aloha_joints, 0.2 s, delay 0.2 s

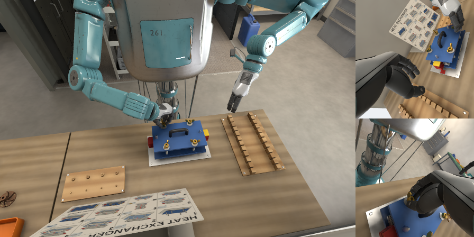R joints 37 20 -47 94 74 -93 -71, 346 -55 128, 0 0 -100, -54 84 0, 9, tips 15 34 124, 24 58 125, 7 58 125. L joints 73 75 -93 136 47 -47 40, 360 221 213, 1 0 -100, -82 57 -1, 32, tips 15 -23 124, 24 -70 125, 7 -70 125. Torso joints 458. Base. Camera 796 -80 733, -60 11 -79, 16 99 2
[1.266, 1.301, -1.622, 2.371, 0.816, -0.827, 0.698, 0.33, 0.015, -0.023, 0.124, 0.024, -0.070, 0.125, 0.007, -0.070, 0.125, 0.639, 0.350, -0.822, 1.641, 1.298, -1.615, -1.237, 0.09, 0.015, 0.034, 0.124, 0.024, 0.058, 0.125, 0.007, 0.058, 0.125, 0.458, 0.000, 0.000, 0.000]

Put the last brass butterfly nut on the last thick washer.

[1.266, 1.301, -1.622, 2.371, 0.816, -0.827, 0.698, 0.33, 0.015, -0.023, 0.124, 0.024, -0.070, 0.125, 0.007, -0.070, 0.125, 0.492, 0.415, -0.743, 1.823, 1.122, -1.435, -0.858, 0.00, 0.017, 0.041, 0.122, 0.023, 0.052, 0.123, 0.007, 0.057, 0.124, 0.458, 0.000, 0.000, 0.000]
